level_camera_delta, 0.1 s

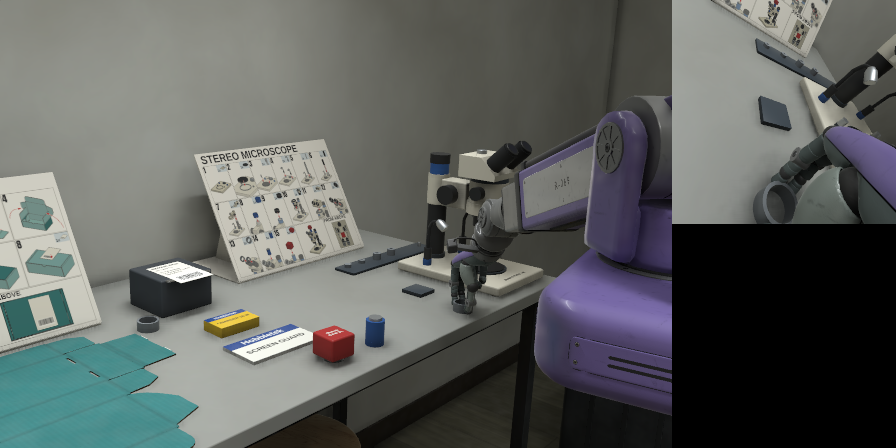R 267 513 1419, 0 100 0, -22 0 97, 32, tips 15 22 122, 24 68 123, 6 69 122, -8 30 75, -18 32 67. Base. Camera 530, 1 24 97, 100 -3 0

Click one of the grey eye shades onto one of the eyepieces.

R501490500500500500485t503526491i498486496m500488495r500499496l502500496 B500500500
